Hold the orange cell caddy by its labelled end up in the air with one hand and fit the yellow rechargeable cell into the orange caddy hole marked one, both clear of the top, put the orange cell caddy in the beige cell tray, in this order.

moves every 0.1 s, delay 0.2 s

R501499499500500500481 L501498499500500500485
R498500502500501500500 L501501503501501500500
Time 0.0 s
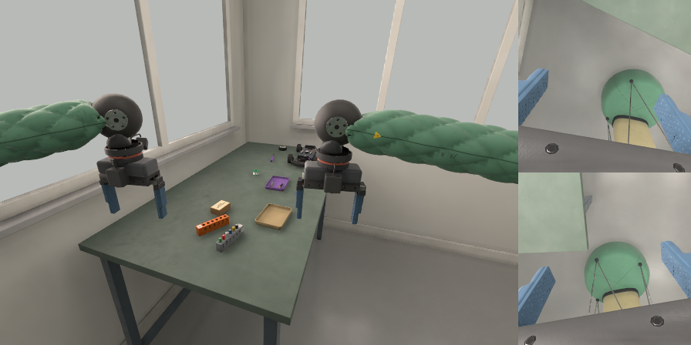C522 R543576366500600500598500482110e657540315 L436574367500600500598500482110e329538303

R493502506500502500468 L502505509502504500479
R484506514500503500500 L504512522504508499500
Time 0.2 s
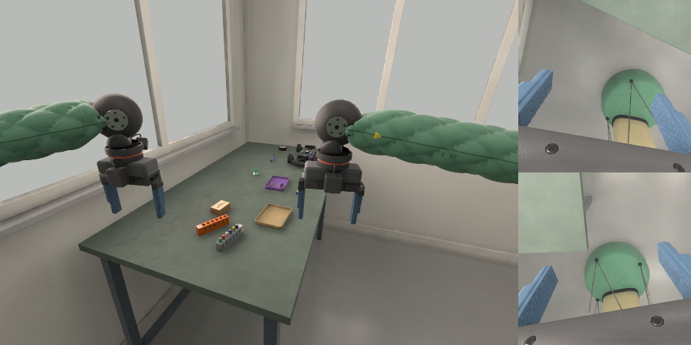C522 R543577366500600500598500481091e656540315 L436574368500600500598500482095e329538303

R476511522500505500481 L507520536506512498486
R469514528500507500500 L508526548508516498500e512503521
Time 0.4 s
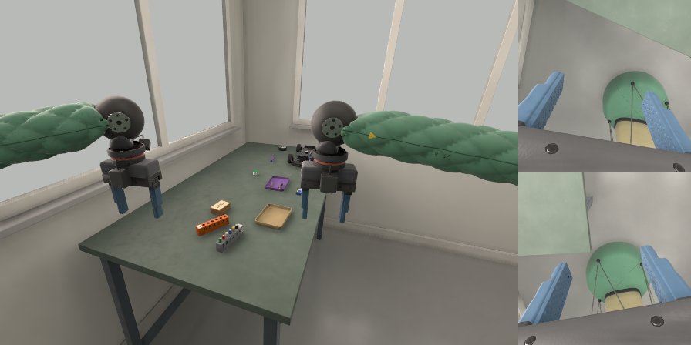C522 R540578369500600500598500479072e653540318 L437576372501600503597500477081e330539305

R468515530501508500481 L510530554509518497485e513503522
R468514530501508500500 L511531556509519496500e514507524
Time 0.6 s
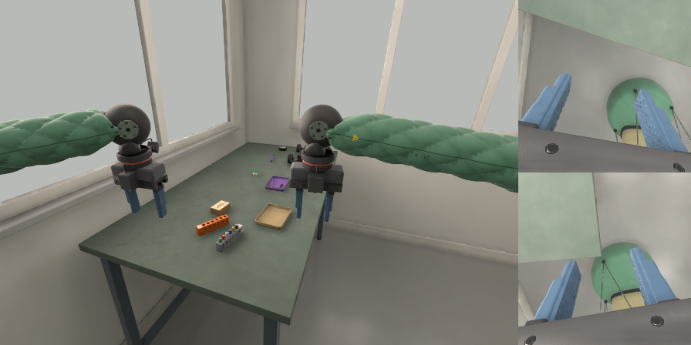C522 R533581375500600499597499475053e647541323 L438582382503600507594500466067e332539308

R468514529501507501500 L511531555509520495500e515508524
R467514529501507501500 L511530556509520494500
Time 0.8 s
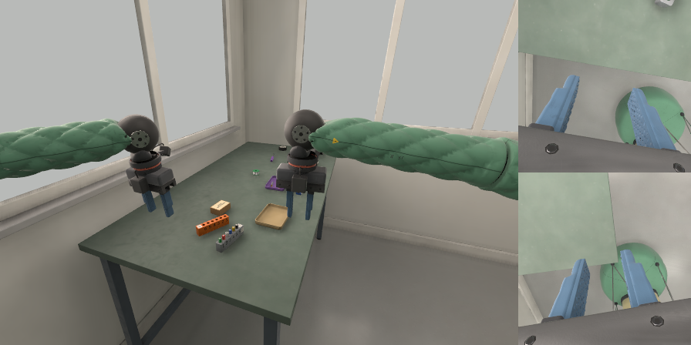C522 R527584381501600499595499469034e640542328 L440589393507599512589500453052e335540312

R467515530501508500500 L512531557510520494500
R468514530501508500500 L510530553509518494500
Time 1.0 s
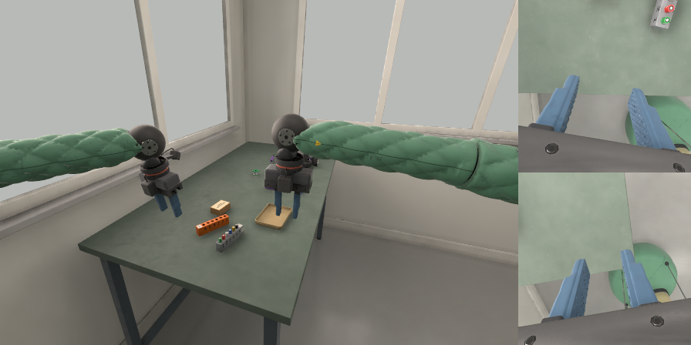C522 R521587386500600499594500466034e637542330 L442594402511598515583499444052e336541314

R467514530501508500500 L510528548508517494500e517512524
R468514529501507501500 L508530534505512495500
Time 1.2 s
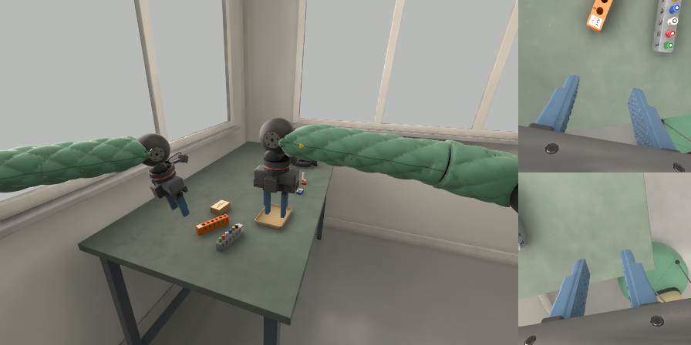C522 R512591394500600499591499459034e625545337 L445603416520596520572500431052e340545320

R468513529501507501500e457507518 L507535520503506497500
R474511524501506500500e462508515 L505533509502502499500
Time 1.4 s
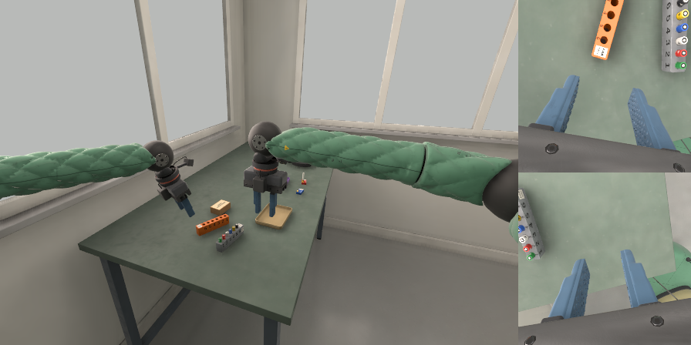C523 R506594400500600499589499454034e617546340 L446609424525595521565499424052e343547323

R482506516501504500500e471508511 L505523504
R491503508501502501500e482507507 L505512501
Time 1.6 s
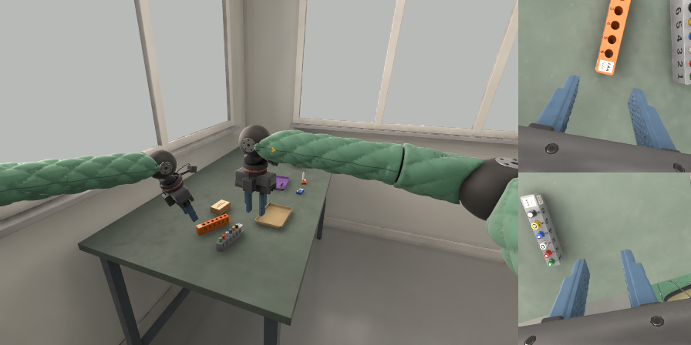C523 R500597406500600499587499450034e610547343 L447617426526594521564500423052e344549325

R498500502 L503504499
hold
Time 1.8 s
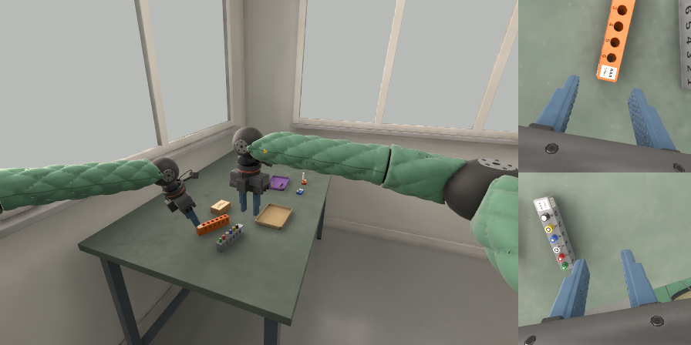C523 R498598408500600499586499449034e608547344 L448620427526594521563500423052e345550326

hold
hold
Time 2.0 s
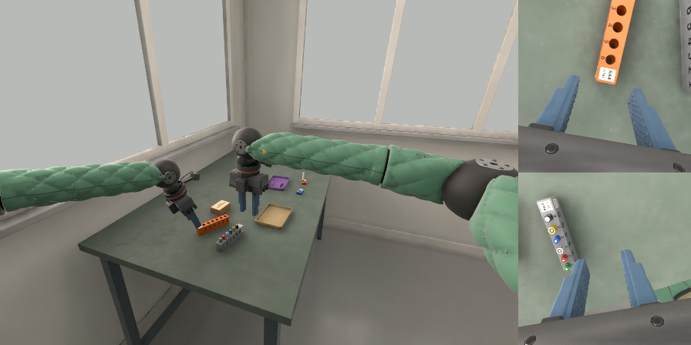C523 R497599408500600500586500449034e607548344 L448621427526594522564500423052e345550326

hold
hold
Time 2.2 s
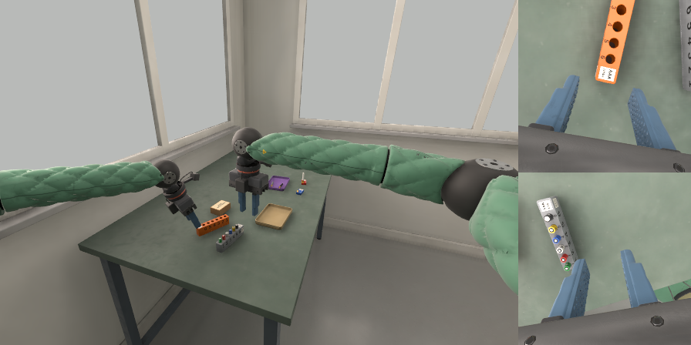C523 R497599408500600500586500449034e607548344 L448621427526594522564500423052e345550326

R502497498 L502497498
hold
hold
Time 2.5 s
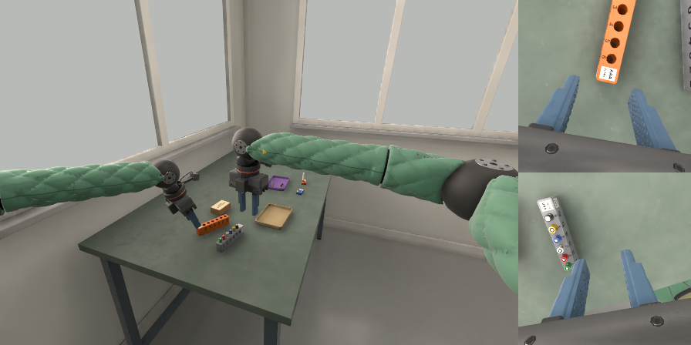C523 R497599408500600500586500449034e607548344 L448621427526594522564500423052e345550326

hold
hold
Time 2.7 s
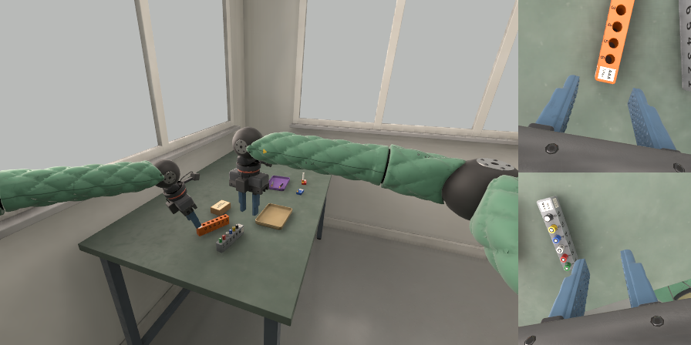C523 R497598408500600500586500449034e607547344 L448621427526594522564500423052e345550326

L502503501
L505509502
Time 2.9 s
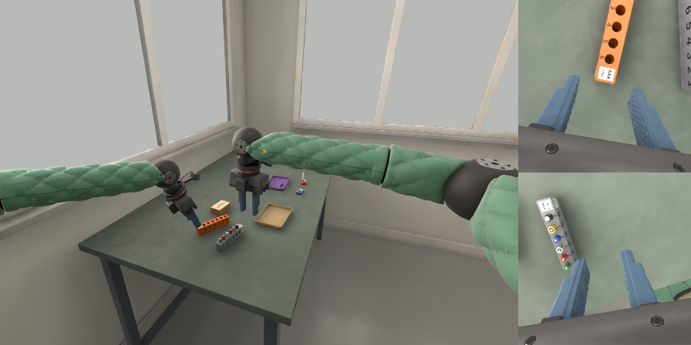C523 R497598408500600500586500449034e607547344 L448621427526594522564500423052e345550326

L509519505500501500500
L511525506
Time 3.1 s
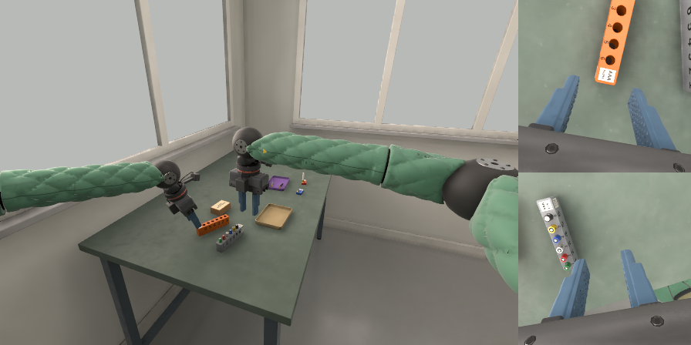C523 R497598408500600500586500449034e607547344 L449622428526594522564500423052e345551327

L509523505
L506514503
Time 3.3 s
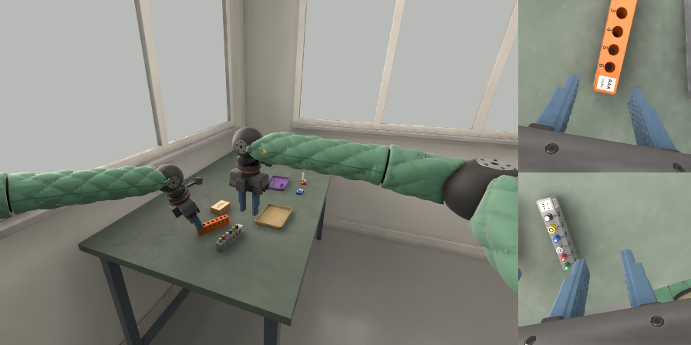C523 R497598408500600500586500449034e607547344 L451627429526594521563500422052e347552329

L502506500
hold
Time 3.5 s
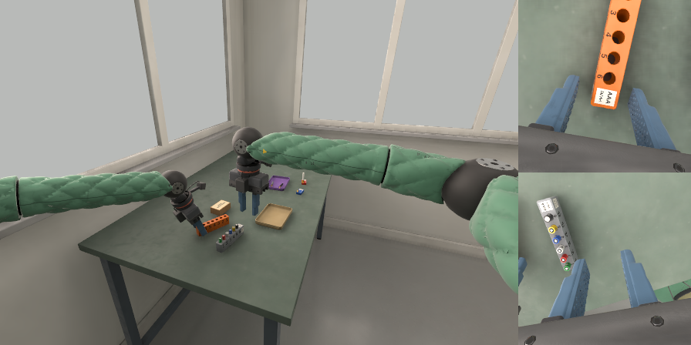C523 R497599408500600500586500449034e607547344 L452632430526594521563500422052e349554331

L501498499
hold
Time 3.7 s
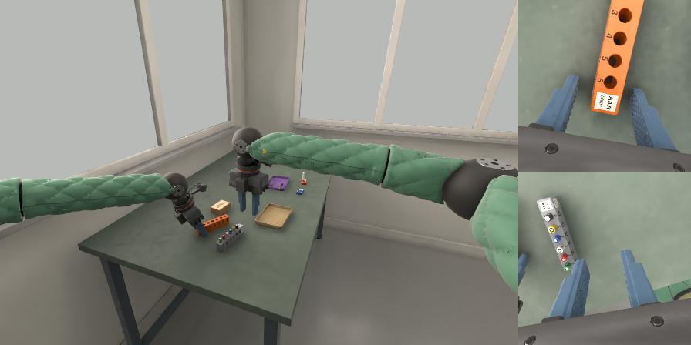C523 R497598408500600500586500449034e607547344 L452633430526594521563500422052e349555331

hold
hold
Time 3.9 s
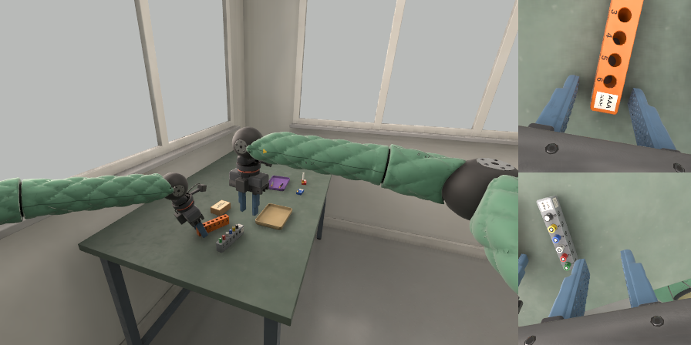C523 R497598408500600500586500449034e607547344 L453633430527594521563500422052e349555332

L500498498500500500460
L500498498500500500460
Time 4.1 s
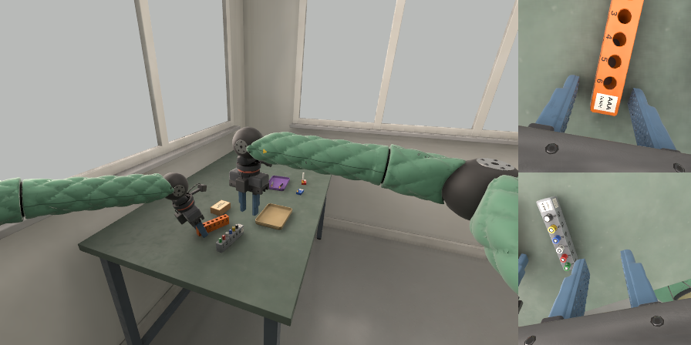C523 R497598408500600500586500449034e607547344 L453633430526594521563500422052e349555331

L501498499500500500460
L501498499500500500460
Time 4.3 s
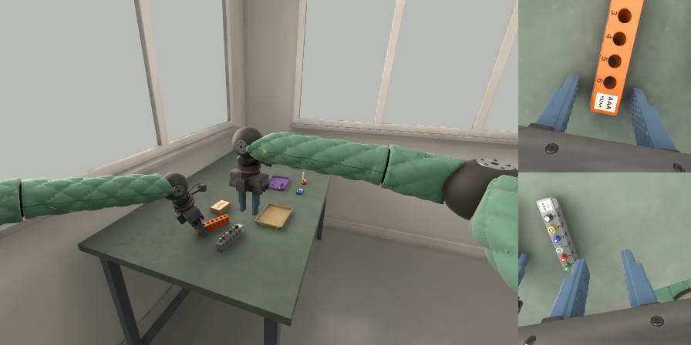C523 R497598408500600500586500449034e607547344 L452633430527594521563500422051e349555331

L501498499500500500471
hold
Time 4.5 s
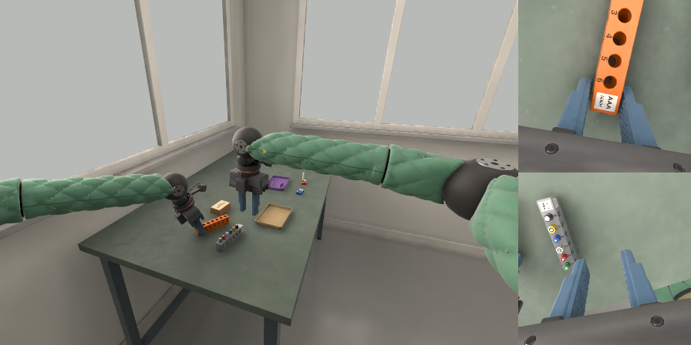C523 R497598408500600500586500449034e607547344 L453633430527594521563500422024e349555331

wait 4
L501490499e504498504
L500480498e503495503
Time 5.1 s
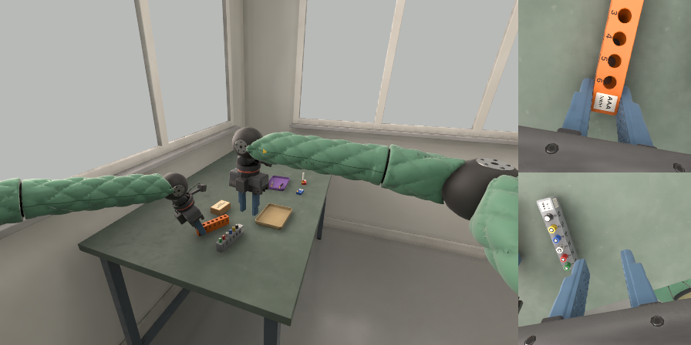C523 R497598408500600500586500449034e607547344 L453633430527594521563500422023e349555331

L500465495500502500500e500489499
R500498499 L499458488500505500500
